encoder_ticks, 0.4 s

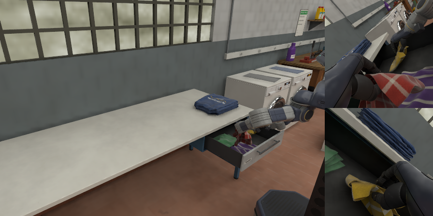R joints 46 54 -129 98 -31 -66 109, 501 -104 708, 51 2 -86, 86 5 51, 2, tips 16 38 124, 21 56 125, 4 54 125, -13 51 122, -28 51 109. L joints 73 91 -129 105 10 23 55, 422 171 808, 22 -38 -90, -45 78 -44, 0, tips 16 -43 122, 21 -59 126, 4 -58 124, -12 -54 122, -28 -55 109. Torso joints 490. Base. Camera -324 1504 1611, 72 -57 -40, -62 -79 0
2566,2668,577,3160,1691,1292,3288,2,16,38,124,21,56,125,4,54,125,-13,51,122,-28,51,109,2875,3079,577,3242,2167,2310,2679,0,16,-43,122,21,-59,126,4,-58,124,-12,-54,122,-28,-55,109,490,0,0,2048

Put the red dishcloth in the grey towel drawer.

2567,2664,576,3164,1711,1291,3278,0,17,56,117,20,44,121,4,50,123,-12,50,121,-28,51,109,2875,3079,577,3242,2167,2310,2679,0,17,-55,117,20,-47,121,5,-55,124,-13,-54,121,-28,-55,109,490,0,0,2048
